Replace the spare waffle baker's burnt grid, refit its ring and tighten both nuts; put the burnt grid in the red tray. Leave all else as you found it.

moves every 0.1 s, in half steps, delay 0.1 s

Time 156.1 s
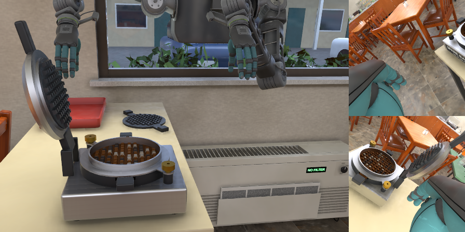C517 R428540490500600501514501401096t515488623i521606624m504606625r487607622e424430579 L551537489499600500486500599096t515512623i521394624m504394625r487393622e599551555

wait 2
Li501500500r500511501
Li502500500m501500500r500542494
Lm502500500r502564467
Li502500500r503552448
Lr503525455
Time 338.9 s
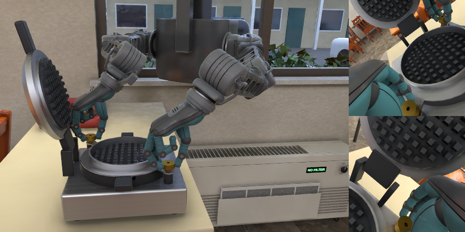C517 R450575445499600500407499464024t515526625i524565625m505565625r490542556e443527542 L500574406500600500597500525024t515474624i524435625m506434624r490458556e568547485

R500502500500418498500i500503500 L500500500500418500500
R500500500502408498500i500501500e408500541 L498500500500408500500
R502500502502400498500 L498500500500402502500i500498500r500501503
R502498500500398498500r500499503 L498500500500402502500r500501505
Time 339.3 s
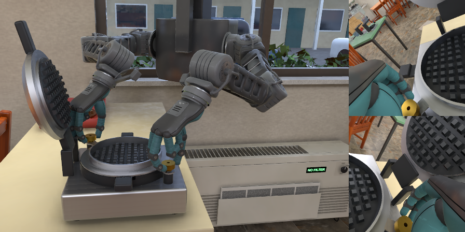C517 R450575445499600501444500417030t515523625i524568625m505569625r490542556e425528550 L500574406501600500565500576028t515475624i524432625m506432624r490458556e575554487

R502500500498402498500t500501500i500501500r500499505e453516531 L498500500500404502500i500499500r500501505e474498499
R500498500498408498500m501500500r500500507 L500498500500408500500m500499501r500500504
R500496498498412500500r500499506e491512504 L500498500500412500500m501499501r500500504
R500498498500416500500r500499505 L498498500502416500500
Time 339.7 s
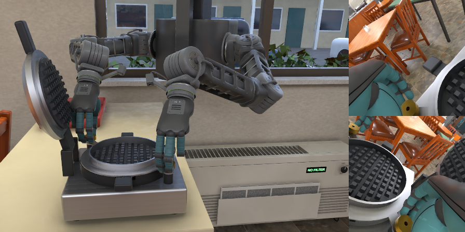C517 R450575445499600501510501401030t515524625i524569625m506569625r490541562e418531555 L500574406500600500502500600029t515475624i524431625m506431625r490459562e567553487

R502498500500428498500m500501500 L498500500502428500500
R502502500498458498500 L500500500500458500500r500500502
hold
R502502500500498500500
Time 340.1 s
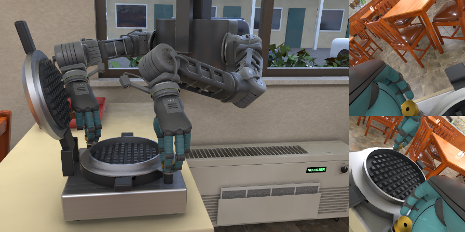C517 R450575445500600500549500413030t515524625i524569625m506570625r490540566e421533553 L500574406499600500461500592030t515475624i524431625m507431625r490459565e558549487

R500500500
hold
hold
R500500500500502500500t500504499i500498500m500498500 L500500500500502500500t500498500i499503500m500503500
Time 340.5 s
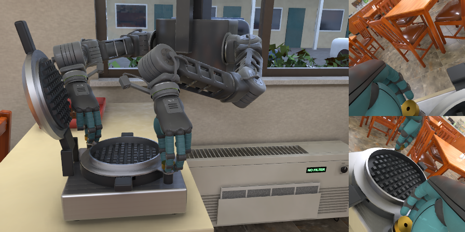C517 R450575445500600500550500413030t515524625i524569625m506570625r490540566e421533553 L500574406499600500461500592030t515475624i524431625m507431625r490459566e558549487

R500500500500504500500t500507499i500496500m500495500 L500500500500504500500t500496500i499505500m500505500
R500500500500504500500t500506500 L500500500500504500500t500496500i500505500m500505500
R500500500500504500500t501500500i500496500m500495500 L500500500500504500500t500501500i500503500m500501500
R500500500500506500500t501504499i500499500m500498499 L500500500500506500500t501492498i500504499m500504498r500500499
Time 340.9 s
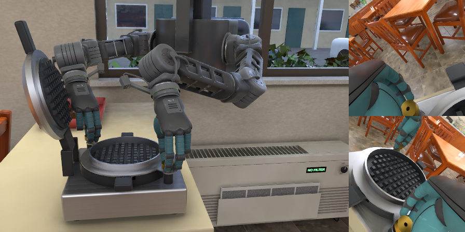C517 R450575445500600500548500412025t515526625i524566625m506566626r490540566e421533553 L500574406499600500464500593025t515474624i524434626m507434626r490459566e558550487

R500500500500510500500t501513497i499495499m500495498r500501498 L500500500500510500500t501483495i499507497m499508496r500500497
R500500500500536500500t502523493i498492497m500492496r500500497 L500500500500536500500t502476493i498510497m499510496
R500500500500566500500t503524492i498490497m499490496 L500500500500566500500t502478493i498510497r500500497
R500500500500582500500t503524492i499489497m499488496r500500497 L502498498500582500500i498510497m500510496r500500497
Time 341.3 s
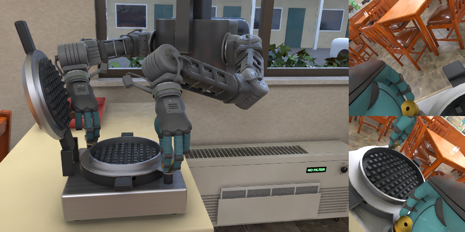C517 R450575445500600501536500407023t514527624i524565625m506566625r490541564e419533554 L500574406500600500475500597022t515472624i524435625m506435625r490459563e561551487

R498500498500588500500i499489497r500500497 L500500498500588500500t501479493e560508496
R498500498500592500500t503522493 L500500498500592500500t499479494i499511497r500500497
R500500498500596500500t503519494i498491497m500491496r500500497 L500500498500596500500r500499497
R498500498500600500500t503522493i498490497m500490496 L500500498502598500500
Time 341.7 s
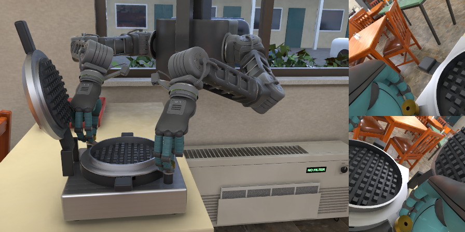C517 R450575445500600500467500406021t514528624i525565625m506565625r490540560e423527552 L500574406501600500545500589021t517472624i524435625m506435625r490459560e575553486

R498502500500600500500t503523493r500501497 L500500498502600500500t499479493r500499497
R498500500500594500500t503523492 L500500500500594502500
R498500500500580500500r500501498 L498500500500580502500
R498502500500570500500 L498500500500570500500r500499499
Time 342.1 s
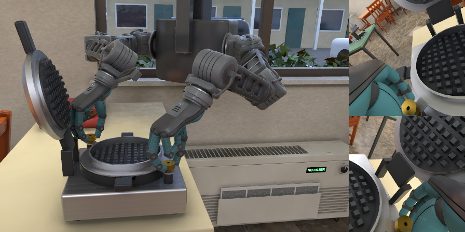C517 R450575445500600500418500442021t514528624i524564625m506564625r490541558e436527545 L500574406501600500588499547021t517472624i524435625m506435625r490458557e572549485

R496502499500556500500 L498500500500556500500
R498500502500530500500m500490496r499501499 L498500500500530500500
R498500502 L498500502500510500500
R498502502502500502500
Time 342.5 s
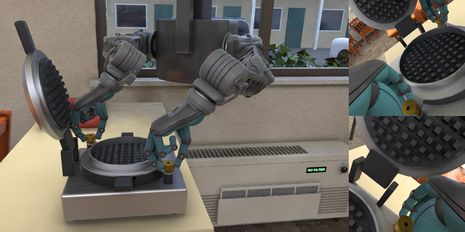C517 R450575445500600500402500478021t514528624i524564625m506565625r490542556e453527540 L500574406500600500600500510021t517472624i524435625m506435625r490457556e562539484

hold
hold
Lt498479493
hold
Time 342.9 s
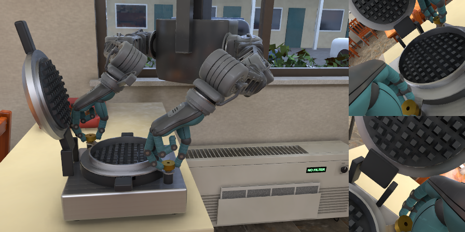C517 R450575445499600500402499478021t514528624i525564625m506564625r489542556e454527540 L500574406500600500600500509021t516472624i524435625m506435625r490457556e562539484

L496500501
hold
hold
R496500499500498498500t504520494i498491497m500491496r500501500 L496500501500498500500t499482494i498508497m500508497
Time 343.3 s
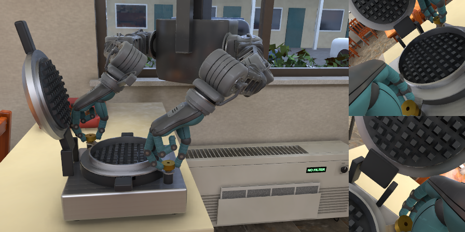C517 R450575445499600500402499478021t514528624i525564625m506565625r489542556e454527540 L500574406500600500600500509021t515472624i524436625m506435625r490457556e562539484

R496500499500492498500t501508498i499496499m500496499 L496500499500492500500t500492498i499504499m500503499
R496500499500468500500t500499500i500501500m500501500r500499500e436494514 L498500500500468500500t500501500i500499500m500499500
R498500500500444500500t500498500i500503500m500503500r500499500 L498500500500444500500t501502500i500497500m500497500
R500500502500428500500t500498500i500504500m500504500 L498500500500430500500t501502500i500496500m500497500e547564511
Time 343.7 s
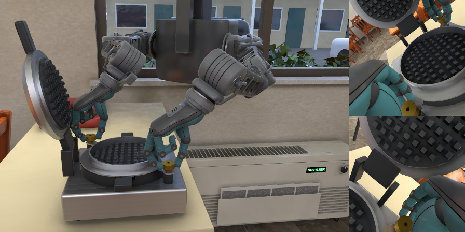C517 R450575445499600500407500464025t515525624i524565625m506565625r489542556e443526542 L500574406501600500597499525025t514474624i524435625m506434625r490457556e568546485

R500500500500414500500e398496539 L498500500500416500500t501501500m500498500
R500500500500402500500 L498500500500404500500
R502498502500398498500 L500500500498400502500
R502498500500398498500 L500500500498400502500
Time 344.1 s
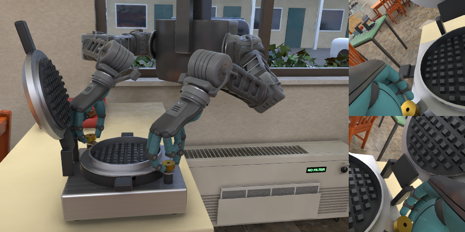C517 R449576445499600500438500421030t515524624i524568625m506569625r489542556e428526549 L500574406501600501571499571029t515476624i524432625m506432625r490457556e573554486

R502498500500402500500r500499504e455514530 L500500500500404500500i500499500r500501504
R502498500498406500500r501499505 L498498500500408500500r500501505
R502496498498412498500r501499505e493516505 L498498498500412500500m500499500r500501505
R502500498500416498500i499501500r500499505 L500502500500416500500r500501505
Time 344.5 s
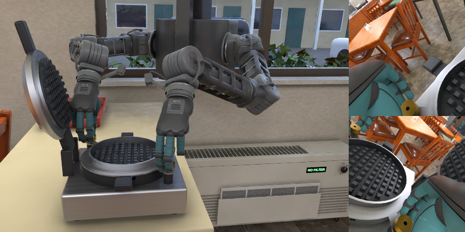C517 R450575445499600501512501401029t515524624i524569625m506569625r490541560e418531555 L500574406500600500500500600030t515476624i524431625m506432625r490458560e565553487

R502498498498430500500r500499505 L500500502500430500500r500501505
R502500500498460500500m501501500 L500500502500462498500r500501504
hold
Rr500500501
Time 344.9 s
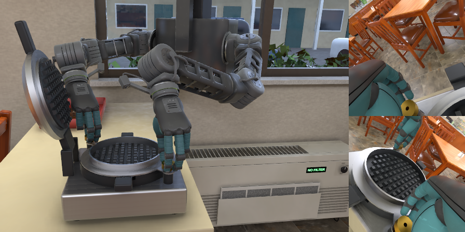C517 R450575445500600500550500413030t515524624i523569625m506569625r490540565e421533553 L499574406500600500461500592030t515476624i524431625m506431625r490459565e556550488

hold
hold
R498500500
R498500500 L500500498
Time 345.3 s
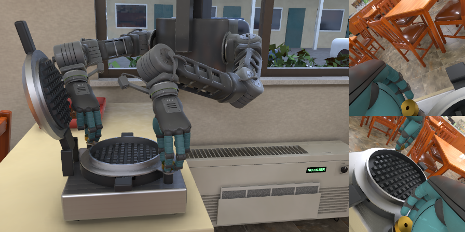C517 R450575445500600500550500413030t515524624i523569625m507570625r490540566e421533553 L500574406500600500462500592030t515476624i524431625m506431625r490459565e556550488

R498500500
L500500498
hold
Lr500500501
Rt500504500i500498500m500496500 Lt500497500i500503500m500503500
